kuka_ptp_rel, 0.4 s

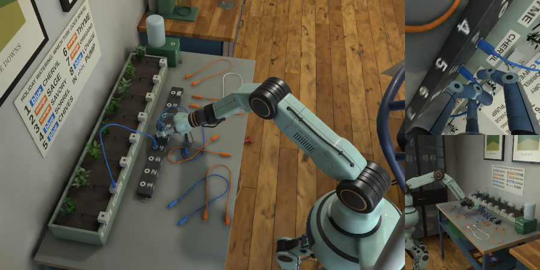R joints 33 57 80 117 44 -145, 684 -293 882, 89 13 -44, 43 12 89, 25, tips 0 26 107, 16 9 142, -15 8 141. Torso joints 275. Base. Camera 342 663 2072, 11 -63 -77, -98 -17 1

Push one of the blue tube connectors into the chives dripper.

GRIP(24.2)
SET_thumb({thumb_x 0.0, thumb_y -1.0, thumb_z -1.0})
SET_index({index_x -3.0, index_y -1.4, index_z 2.6})
SET_middle({middle_x 2.6, middle_y -0.2, middle_z 3.6})
